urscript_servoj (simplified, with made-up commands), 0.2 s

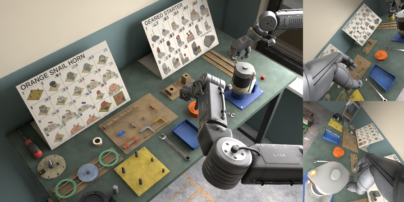R joints 96 38 -105 76 116 -47 -32, 615 -139 201, 0 -2 -100, 50 87 -1, 9, tips 14 24 90, 14 55 92, 5 36 62, -8 34 55, -18 33 50. L joints 124 61 -124 114 79 -51 42, 533 238 272, 0 0 -100, -97 26 0, 37, tips 13 -14 105, 20 -64 105, 6 -64 106, -8 -34 55, -18 -32 50. Torso joints 767. Base. Camera 23 863 1164, 51 -43 -74, -66 -76 -1
right: servoj([1.6802, 0.6643, -1.8393, 1.3349, 2.0182, -0.8269, -0.5541])
right: rq_move(227)
right: set_thumb([0.014, 0.024, 0.090])
right: set_index([0.014, 0.055, 0.092])
right: set_middle([0.005, 0.036, 0.062])
right: set_ring([-0.008, 0.034, 0.055])
right: set_little([-0.018, 0.033, 0.050])
left: servoj([2.1727, 1.0594, -2.1687, 1.9838, 1.3805, -0.8833, 0.7415])
left: rq_move(139)
left: set_thumb([0.013, -0.014, 0.105])
left: set_index([0.020, -0.064, 0.105])
left: set_middle([0.006, -0.064, 0.106])
left: set_ring([-0.008, -0.034, 0.055])
left: set_little([-0.018, -0.032, 0.050])
set_torso([0.767])
set_base([0.000, 0.000, 0.0000])

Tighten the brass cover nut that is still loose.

right: servoj([1.6317, 0.6292, -1.7966, 1.2460, 2.0651, -0.8766, -0.6903])
right: set_index([0.015, 0.055, 0.092])
left: servoj([2.1735, 1.0606, -2.1686, 1.9855, 1.3810, -0.8841, 0.7416])
left: set_thumb([0.014, -0.015, 0.105])
left: set_little([-0.018, -0.032, 0.049])
set_base([0.000, 0.000, 0.0001])
